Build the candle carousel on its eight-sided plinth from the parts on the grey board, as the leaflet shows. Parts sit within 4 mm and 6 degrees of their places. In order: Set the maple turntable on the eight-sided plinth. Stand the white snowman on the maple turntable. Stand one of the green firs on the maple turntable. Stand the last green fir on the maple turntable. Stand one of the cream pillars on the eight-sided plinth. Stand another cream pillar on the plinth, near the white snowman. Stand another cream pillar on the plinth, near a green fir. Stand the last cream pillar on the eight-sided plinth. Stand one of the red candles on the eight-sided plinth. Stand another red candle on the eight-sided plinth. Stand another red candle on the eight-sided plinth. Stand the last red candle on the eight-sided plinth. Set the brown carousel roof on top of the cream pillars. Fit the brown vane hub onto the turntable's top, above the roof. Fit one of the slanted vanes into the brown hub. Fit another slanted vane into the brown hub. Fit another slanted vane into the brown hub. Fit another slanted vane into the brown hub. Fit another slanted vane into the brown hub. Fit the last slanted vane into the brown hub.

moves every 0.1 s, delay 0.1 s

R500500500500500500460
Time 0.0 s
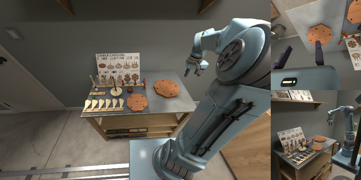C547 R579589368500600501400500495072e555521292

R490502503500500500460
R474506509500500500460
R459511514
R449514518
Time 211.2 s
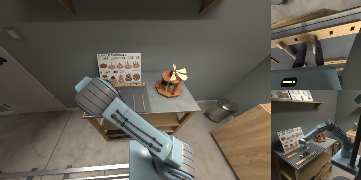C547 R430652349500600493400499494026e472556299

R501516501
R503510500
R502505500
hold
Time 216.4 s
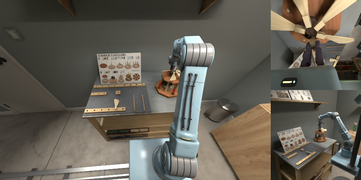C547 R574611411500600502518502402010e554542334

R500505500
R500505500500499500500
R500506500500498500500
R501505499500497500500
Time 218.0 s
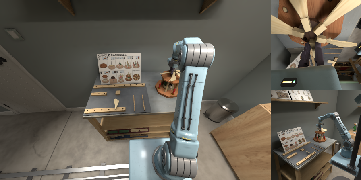C547 R575614411500600502523502403015e554542334

R500480500
R497482498500501500511
R482488491500507500500
R465496483500513500500
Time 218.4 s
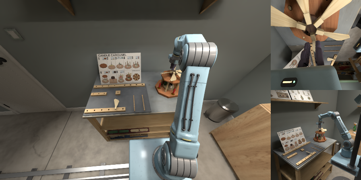C547 R573606410500600502521502402019e554541332

R454500477500517499500e471483478
R449500474500519499500
R446499472499520499500
R447499472499520499500
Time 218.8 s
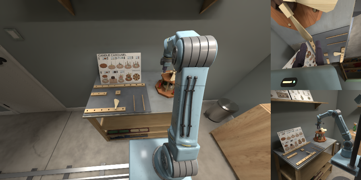C547 R552605400501600502495502400026e543533322

R445500473499520499500
R445500472499520499500
R446500472499520499500
R445500473500520499500
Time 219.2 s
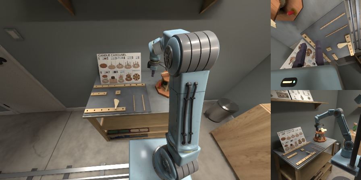C547 R528605387503600500464501407026e533528311

R446502474500520500500
R446506473499521500500
R447512473499522500500
R449518475499522499500
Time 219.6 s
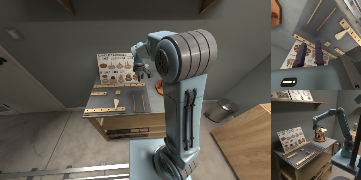C547 R504607375503600499437501422026e526526304

R452526476499522499500e474505497
R454532477499521500500e471508499
R458538478499521500500
R462542481500521500500
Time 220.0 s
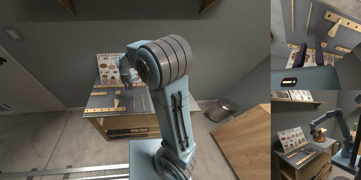C547 R483620364503600496415500447026e515528302

R464545482500521500500
R465546482499520500500
R467543484499519501500
R470539485500517501500
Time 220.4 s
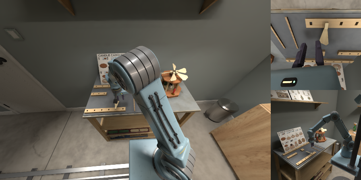C547 R467640356501600494403500476026e501536305

R477531488500513500500
R485520492500509500500
R493510496
hold
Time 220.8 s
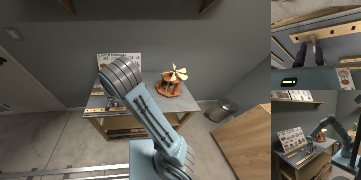C547 R458652351500600494400500494026e490543306

hold
hold
R499508501
R500516501
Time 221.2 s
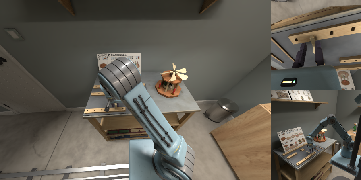C547 R458652351500600494400499494026e489543306

R501516501500500501500
R502510500
R502504500
hold
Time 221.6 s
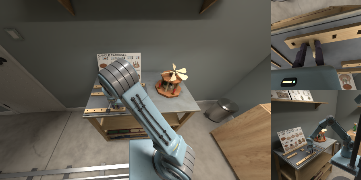C547 R459658351499600494400498494026e488546309

hold
R500500500500500500474
hold
hold
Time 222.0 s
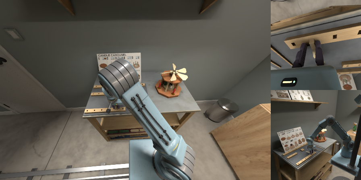C547 R459658351499600494400498494023e488546309

hold
hold
hold
hold
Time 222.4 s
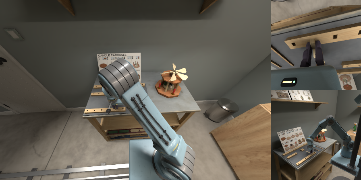C547 R459658351499600494400499494011e488546309

hold
R499490501
R499480501
R500475500501500500500
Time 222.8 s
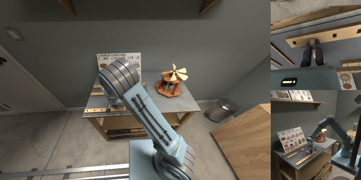C547 R459655352499600494400499494010e488545308

R500474500
R500466500500498500500
R500456500500496500500e515483483
R500446500500495500500
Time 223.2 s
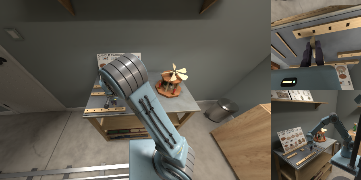C547 R459641352499600495400499492010e493539303

R500442500500495500500
R501438501500494500500
R503439502500494500500
R511440507501493500500
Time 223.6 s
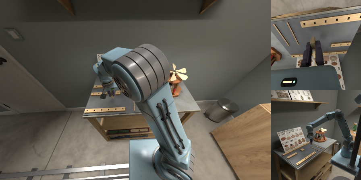C547 R459619352499600495401499484010e503531296

R521445512501493500500
R533455518500492500500
R542468524500492500500
R549481529500493500500
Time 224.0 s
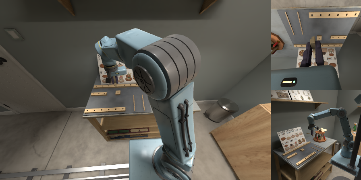C547 R470593358500600496404499472010e514526293

R553491530501494500500
R554498531501494500500
R554500530500494500500
R554500530500494500500e508503514
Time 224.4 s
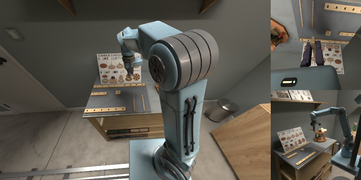C547 R494589371500600497407499463010e521525297

R555500531501494500500
R554500531501494500500
R555500531501494500500
R554501530501495500500
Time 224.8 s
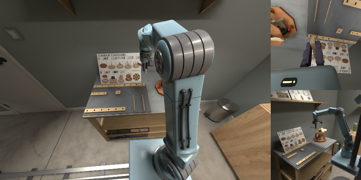C547 R518589385500600498411499454010e526527305

R553500530501495500500
R553500531501494500500
R554501531501494500500
R554501530501494500500
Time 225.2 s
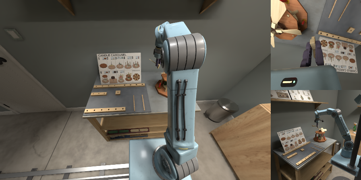C547 R542589399500600499416499446010e532531317

R553501530501494500500
R552507530501494501500
R549515528501494501500
R539529522501493500500e519523527
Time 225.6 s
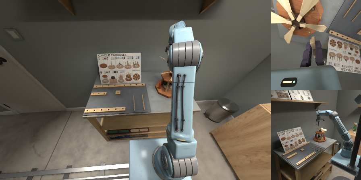C547 R565591412499600500421499439010e543540332

R526539515501493500500e511518519
R513536508500495500500e505511511
R505526502
R500514500501499500500
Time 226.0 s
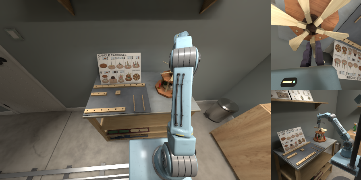C547 R575606418498600500427499432010e549549341

hold
hold
hold
hold
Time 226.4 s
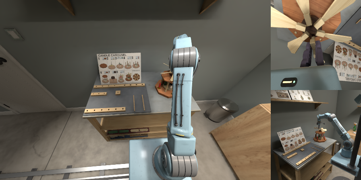C547 R575608418498600501427500432010e549549341

R501502499500501499500
R501504499500502499500
R500505499
R500506500
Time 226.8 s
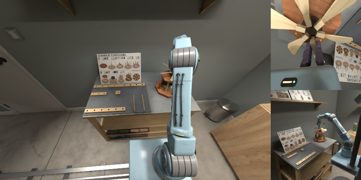C547 R575609418499600501426500433010e548549341

R500505500
R500505500
R500504500
R500505500
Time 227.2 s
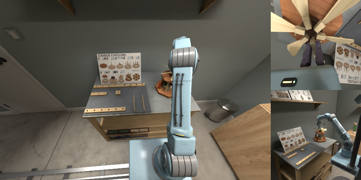C547 R575611418499600501426500433010e548549341

R500507500
R500506500
R500504500
R500504500
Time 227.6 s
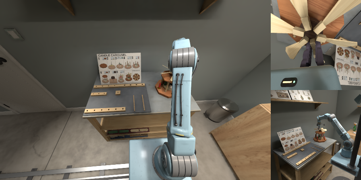C547 R575614418499600501426500433010e548549342

R500503500
R500501500
hold
hold
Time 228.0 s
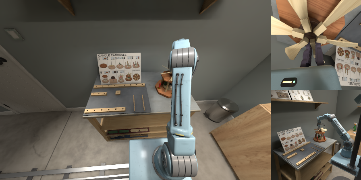C547 R575615418499600501426500433010e548549342

R500500500500500500510
R500500500500500500505
R500499499
R500497499
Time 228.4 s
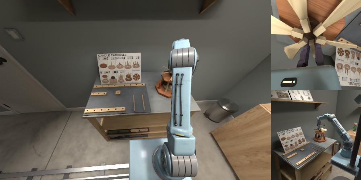C547 R575615418499600501426500433016e548549342

R499488500
R499479500
R500475500
R501476497500500500524
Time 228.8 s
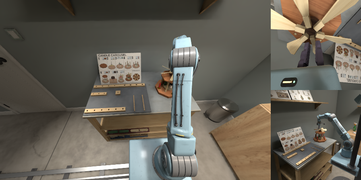C547 R575608418499600501426500433016e548548341

R501482480
R501486461
R501487450
R500489449
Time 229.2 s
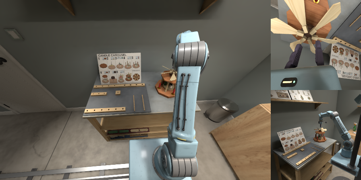C547 R576601406499600501426500433040e548541333

R501491458
R501493471
R500497487
hold
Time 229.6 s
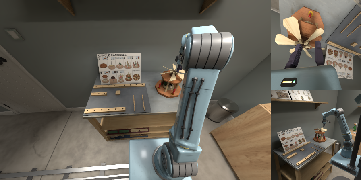C547 R576597390500600501426501433040e547530316

hold
hold
hold
hold
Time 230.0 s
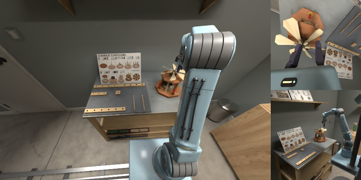C547 R576597390500600501426500433040e547529315

hold
hold
hold
hold
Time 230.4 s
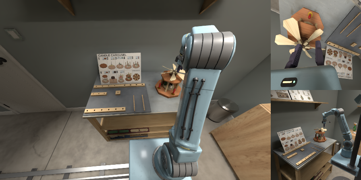C547 R576597390500600501426500433040e547529315

hold
hold
hold
hold
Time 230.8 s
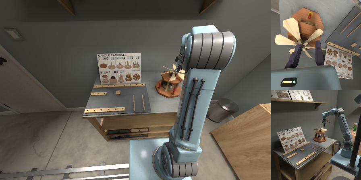C547 R576597390500600501426500433040e547529315

hold
hold
hold
hold
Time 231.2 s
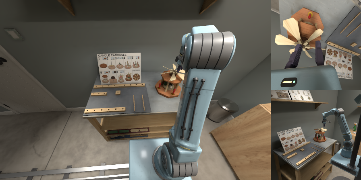C547 R576597390500600501426500433040e547529315

done
